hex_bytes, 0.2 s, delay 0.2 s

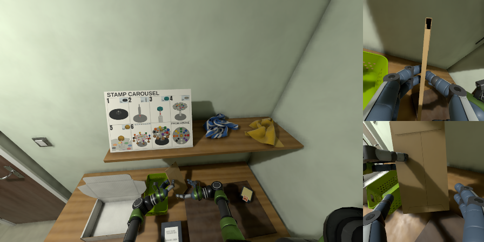R 17 888 418, -77 44 47, 59 20 78, 123, tips 0 -70 146, 12 70 147, -12 70 147. L -67 835 439, 53 23 82, 75 -57 -33, 1, tips 0 10 145, 12 -9 147, -12 -9 146. Base. Camera 1000, 0 58 81, 100 0 0

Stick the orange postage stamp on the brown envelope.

80080080080080080001880080080080080080080080C800800800800800800800FFF800800800800800800800800800800800800
